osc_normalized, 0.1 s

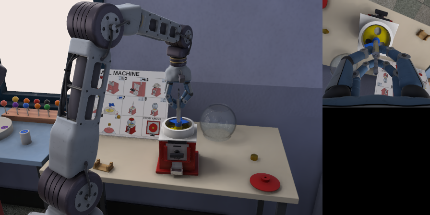R 778 -216 253, 0 0 -100, -33 94 0, 8, tips 18 -12 146, 18 12 146, -18 5 143, -18 -6 143. Base. Camera -308 -373 728, 89 18 -41, 19 -98 -1

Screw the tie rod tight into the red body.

[0.002, -0.023, 0.000, -0.006, 0.001, -0.316, 1.00, -0.001, -0.006, 0.004, 0.000, 0.007, 0.004, 0.000, 0.010, 0.007, 0.000, -0.006, 0.001, 0.000, 0.000, 0.000]
